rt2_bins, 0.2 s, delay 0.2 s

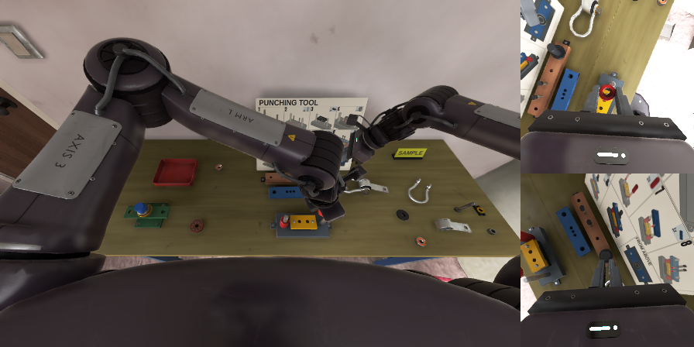R 508 -277 154, 16 39 -91, 93 -37 0, 7. L 320 -199 167, 13 -38 -92, -95 -31 0, 28. Base. Head 0 57. Camera 126 -4 652, 54 0 -84, 0 -100 0

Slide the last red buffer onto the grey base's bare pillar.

0 128 128 128 128 128 128 236 127 126 125 127 128 126 255 128 128 128 128 128
